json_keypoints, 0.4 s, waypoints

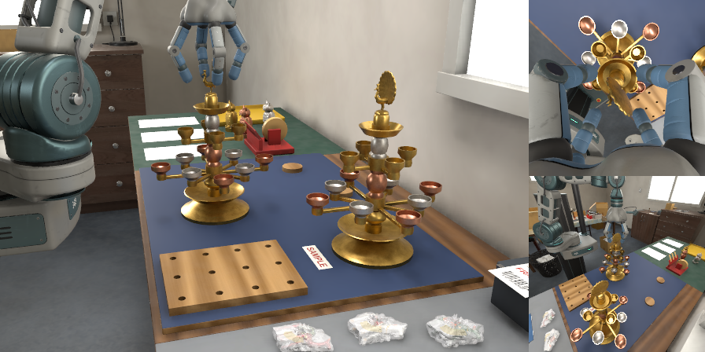R 445 164 316, 1 0 -100, 8 -100 0, 75, tips 0 -47 157, 47 0 158, 0 47 158, -47 0 157. Base. Camera 270 -872 460, 25 91 -33, 96 -27 0
{"arm": {"points": [444.5, 163.3, 435.5, 441.2, 211.2, 315.6, 449.3, 116.0, 315.4], "thumb": [0.0, -47.2, 157.3], "index": [47.3, 0.0, 157.7], "middle": [0.0, 47.3, 157.7], "ring": [-47.0, 0.0, 157.4]}, "base": [0.0, 0.0, 0.000]}

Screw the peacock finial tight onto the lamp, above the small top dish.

{"arm": {"points": [452.6, 146.2, 502.3, 445.6, 197.4, 382.3, 460.1, 95.1, 382.3], "thumb": [0.0, -51.2, 157.3], "index": [51.2, 0.0, 157.7], "middle": [0.0, 51.2, 157.7], "ring": [-52.0, 0.0, 157.4]}, "base": [0.1, 0.0, 0.000]}
